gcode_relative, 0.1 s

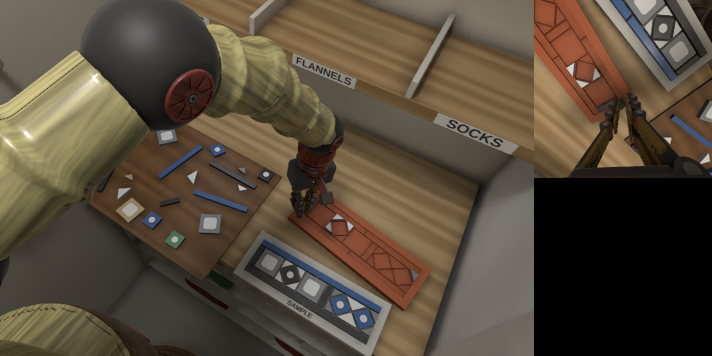R 634 -156 63, 0 1 -100, -77 63 1, 11. Base. Camera 193 -290 845, 49 27 -83, 52 -85 3

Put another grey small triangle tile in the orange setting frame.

G91 G1 X-2.9 Y-28.7 Z-0.2 A0.0 B0.0 C-2.4 S8.6
